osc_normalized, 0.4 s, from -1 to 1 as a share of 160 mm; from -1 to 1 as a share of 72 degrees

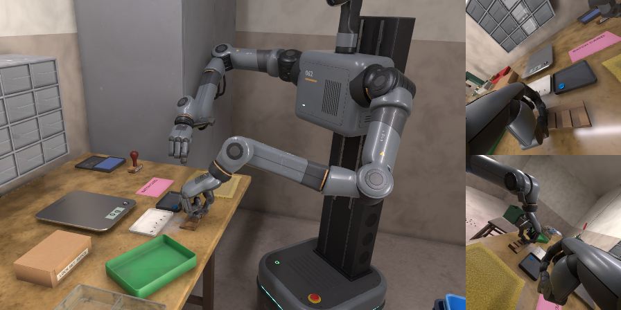R 572 -118 82, 21 30 -93, 54 76 37, 0, tips 17 39 107, 24 51 108, 6 44 68, -13 41 61. L 620 89 19, 2 0 -100, -94 35 -2, 0, tips 16 -40 106, 24 -50 107, 6 -45 63, -14 -43 57. Camera 971 878 531, -47 -80 -36, -87 49 4

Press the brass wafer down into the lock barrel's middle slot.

[0.000, 0.000, 0.000, 0.000, 0.000, 0.000, 1.00, 0.000, 0.000, 0.000, 0.000, 0.000, 0.000, 0.000, 0.000, 0.000, 0.000, 0.000, 0.000, 0.007, 0.006, 0.093, 0.000, 0.000, 0.000, 1.00, -0.005, 0.013, 0.010, 0.000, -0.015, 0.011, 0.000, 0.000, 0.000, 0.000, 0.000, 0.000]
